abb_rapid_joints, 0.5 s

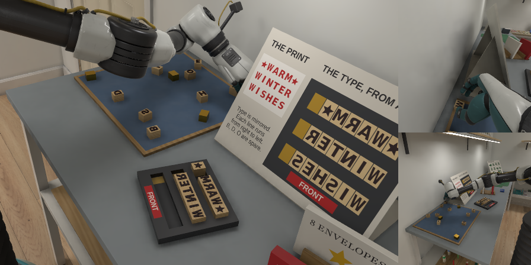R joints -9 72 69 30 -83 155, 245 -824 76, 23 -47 -85, -90 -44 0, 32, tips 15 23 124, 24 70 125, 7 71 125, -10 40 66, -21 39 60. Torso joints 312. Base. Camera -682 -519 635, 79 -14 -60, -14 -99 6
MoveAbsJ [-9.0,71.8,69.0,30.0,-83.4,154.8], vmax, fine, tool0;
g_MoveTo 32.4;
Set_thumb [15.4,23.2,123.9];
Set_index [24.2,70.5,125.0];
Set_middle [6.7,70.6,125.0];
Set_ring [-9.9,40.3,66.2];
Set_little [-21.1,39.2,59.6];
Set_torso [312.5];
Set_base [0.0,0.0,0.0];

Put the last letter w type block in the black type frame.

MoveAbsJ [-11.0,73.0,69.5,31.4,-82.9,156.4], vmax, fine, tool0;
g_MoveTo 32.7;
Set_thumb [15.4,23.0,123.9];
Set_index [24.1,69.9,125.0];
Set_middle [6.7,70.6,125.1];
Set_ring [-10.0,39.7,65.9];
Set_little [-21.6,39.3,59.2];
Set_base [-0.1,-0.1,0.0];
